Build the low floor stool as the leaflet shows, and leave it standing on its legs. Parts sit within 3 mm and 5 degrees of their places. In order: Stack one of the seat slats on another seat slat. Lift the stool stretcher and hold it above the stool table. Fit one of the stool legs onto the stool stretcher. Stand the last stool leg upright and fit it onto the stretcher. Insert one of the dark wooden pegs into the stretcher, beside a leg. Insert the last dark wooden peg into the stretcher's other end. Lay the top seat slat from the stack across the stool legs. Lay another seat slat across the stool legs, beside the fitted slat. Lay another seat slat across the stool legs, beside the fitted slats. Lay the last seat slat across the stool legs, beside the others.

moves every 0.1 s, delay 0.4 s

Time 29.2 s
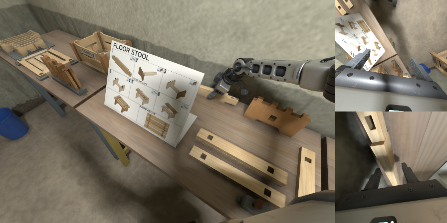C550 R556626389471589535454519413058e595545309 L427514325500600500402500479110e407477258 E488550

R500499500500500500460
R500500500500500500460
R500500500500500500460
R500501500500500500477
hold
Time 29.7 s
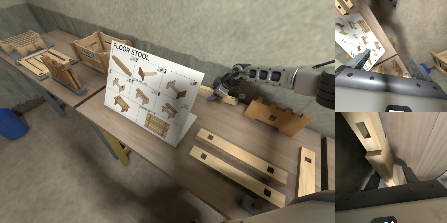C550 R556630389470589536454519414058e593548309 L427514325500600500402500479110e407477258 E488550

hold
R500493499 L498507495500500500460
R500483498499501500500e506485500 L495515489500500500460
R500467495498505500500 L490526479500500500460e471512483
R500456488497509500500 L487535471500500500472
R500452480496515500500 L485542467
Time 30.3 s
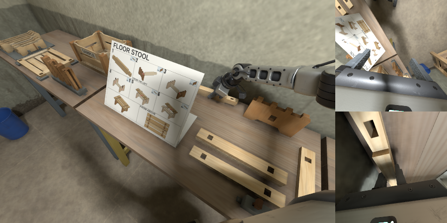C550 R556630389470589536454519414022e593548309 L427514325500600500402500479106e407477258 E488550

R499454473494519500500 L485542466e465528473
R499459469494523500500 L485542466e467532474
R498464468494524500500 L484543466e470536474
R497468468495525500500 L485543466e473539473
R496472467496525500500 L485543466e477539471
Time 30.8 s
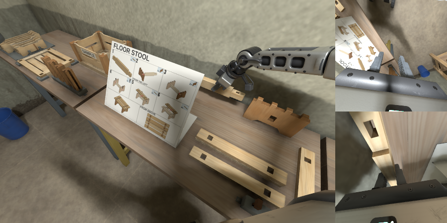C550 R556611382477591535440515422022e601536306 L421532312500600500402500479042e393484248 E488550

R495475467497525499500 L485542467e481540470
R494478466498525499500 L486539469e485541471
R493480466499525499500 L489530476
R491482466499525498500 L493520484
R490485467500525498500 L497509493
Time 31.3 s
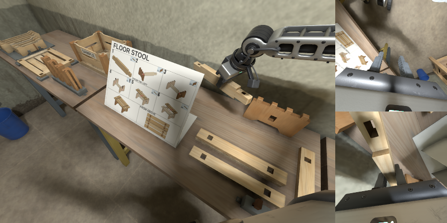C550 R555593365492594534412510454022e609525299 L413554294500600500402500479042e378503233 E488550

R489488466501525497500 L499503498
R488490465502525497500
R486492464503524496500
R483495464504524495500
R482497465505522495500
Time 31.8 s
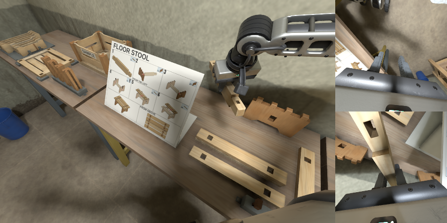C550 R551584347511594533401512498022e609521298 L409566285500600500402500479042e373518222 E488550

R485499472504517496500
R490499481502511497500
R495500490e489495506
R498500496500501500500
hold
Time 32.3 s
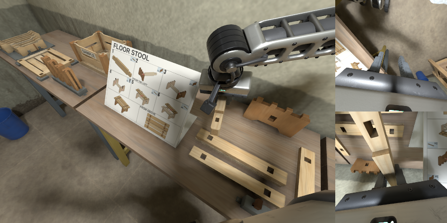C550 R543581328532590531410518540022e598517307 L409566285500600500402500479042e373518222 E488550

hold
hold
B501500494
B503500484
B506500472
B508500462
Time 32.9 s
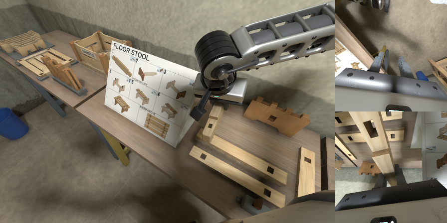C550 R541581325535589529413519546022e592516311 L409566285500600500402500479042e373518222 E488550

B511499452
R501500500 L501500501 B512499443
B514499435
B515499429
B516499424
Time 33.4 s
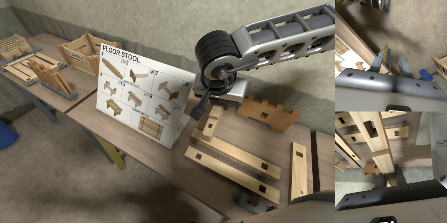C550 R541581325535589529413519546022e592516311 L409566285500600500402500479042e373518222 E488550

R500499500 B517499421
R501499500501501500500 B517499419
B517499420
B516499422
B516499426
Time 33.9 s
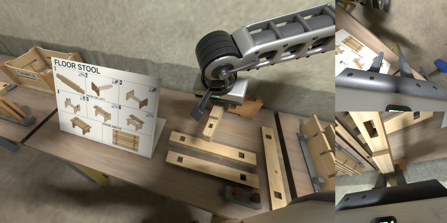C550 R541581325535589529413519546022e592516310 L409566285500600500402500479042e373517223 E488550

B515499432
B513499439
B511499447
R499499499 B509499456
B507500466
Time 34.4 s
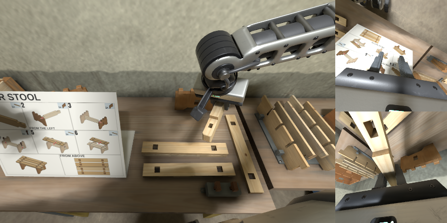C550 R542581325535589530414519547022e592516310 L409566285500600500402500479042e373517223 E488550

L499500499 B505500478
R499499500 B502500489
R499500500500499499500
L500500499
R499499500500500500500
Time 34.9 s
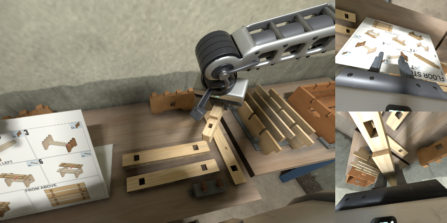C550 R541581325535589530413519547022e592516310 L409566285500600500402500479042e373517223 E488550

hold
hold
hold
L497494503500497500500
L492488508500491500500
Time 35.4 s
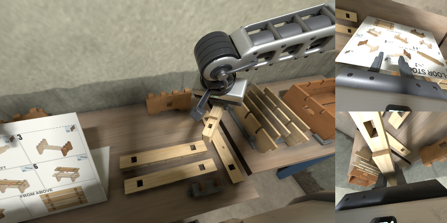C550 R541581325536589530413519546022e592516311 L409566285500600500402500479042e373518222 E488550

L482486518500479500500
L471488527500468500500
L464494533500460500500
L461501535500457500500
L461509535500456501500
